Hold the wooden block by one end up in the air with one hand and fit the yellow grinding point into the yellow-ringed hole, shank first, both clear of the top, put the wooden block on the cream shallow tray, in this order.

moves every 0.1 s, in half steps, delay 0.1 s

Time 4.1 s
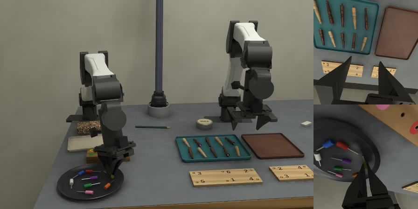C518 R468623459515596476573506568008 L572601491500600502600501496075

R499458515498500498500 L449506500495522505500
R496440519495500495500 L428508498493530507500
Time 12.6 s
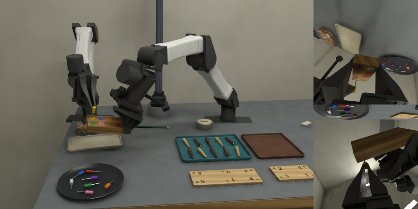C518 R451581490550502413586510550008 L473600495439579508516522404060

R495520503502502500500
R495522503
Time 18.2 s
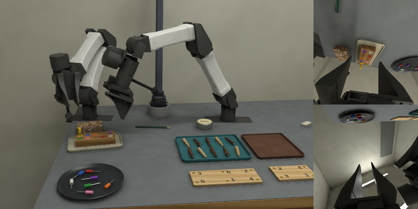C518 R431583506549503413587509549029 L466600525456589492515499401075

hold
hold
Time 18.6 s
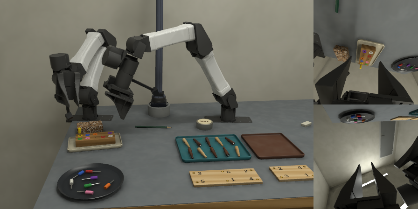C518 R431583506549503413587509549029 L466600525456589492515499401075

done
